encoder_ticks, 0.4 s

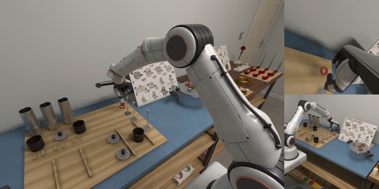R joints -6 39 83 -56 43 48, 794 -14 58, -7 -15 -99, 91 -42 0, 28, tips 23 32 155, 23 101 156, 9 62 105, -14 57 93, -31 55 84. Torso joints 527. Base. Camera 79 341 571, 70 -51 -50, -58 -82 2
1983,2497,2990,1413,2533,2593,28,23,32,155,23,101,156,9,62,105,-14,57,93,-31,55,84,527,0,0,2048

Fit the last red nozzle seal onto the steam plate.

1982,2519,2999,1389,2509,2638,28,23,32,155,23,101,156,9,62,105,-14,57,93,-30,55,84,527,0,0,2048
